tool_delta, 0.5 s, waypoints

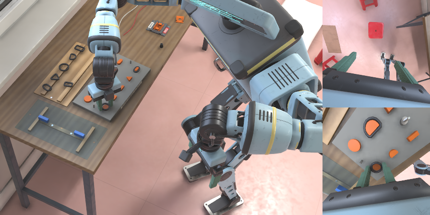R -111 1417 1126, 0 100 1, 85 -1 52, 34. L 197 1149 707, 0 100 0, -44 0 90, 110. Base. Camera 1456, 5 78 62, 100 -7 0

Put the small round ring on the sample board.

R500500508500499500510 B500500500
